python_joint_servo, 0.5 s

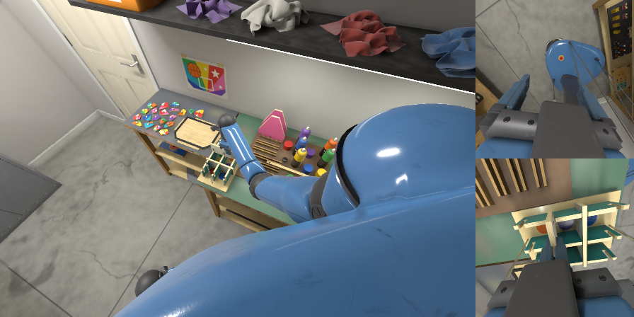R joints 2 23 78 0 -101 140, 575 -237 975, 0 0 -100, -62 79 0, 8. L joints 3 -42 122 0 -80 0, 172 220 885, 0 0 -100, 5 -100 0, 94. Torso joints 829. Base. Head -28 58. Camera 91 -33 1741, 47 -25 -85, -47 -88 0
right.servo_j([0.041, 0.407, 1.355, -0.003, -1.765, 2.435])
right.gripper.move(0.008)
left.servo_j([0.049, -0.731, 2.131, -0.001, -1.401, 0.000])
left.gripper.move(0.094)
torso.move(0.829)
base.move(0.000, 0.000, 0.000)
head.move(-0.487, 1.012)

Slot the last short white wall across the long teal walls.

right.servo_j([0.042, 0.403, 1.278, -0.002, -1.681, 2.434])
right.gripper.move(0.000)
left.servo_j([0.048, -0.731, 2.130, -0.001, -1.401, 0.001])
head.move(-0.489, 1.011)
